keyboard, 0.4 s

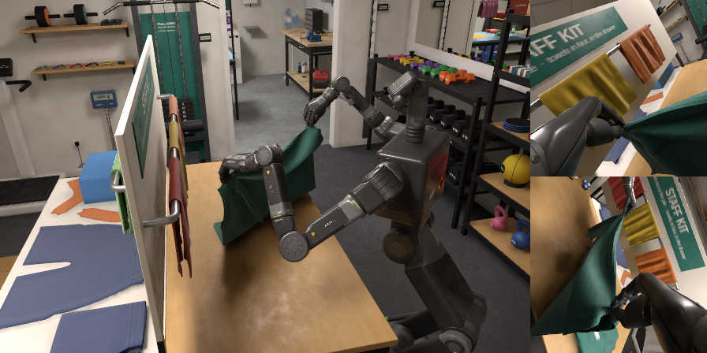R 188 663 1867, -33 91 24, -75 -10 -66, 0, tips 15 38 125, 21 51 126, 8 51 126, -12 47 122, -27 49 110. L -157 690 1389, -40 89 22, 80 45 -39, 0, tips 13 -48 124, 22 -57 127, 3 -46 125, -12 -47 122, -28 -49 110. Base. Camera 1837, -2 44 90, 100 3 0

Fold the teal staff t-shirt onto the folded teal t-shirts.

R> d6 r9 w26 i1 q1 j1 L> d7 r23 w24 i4 q2
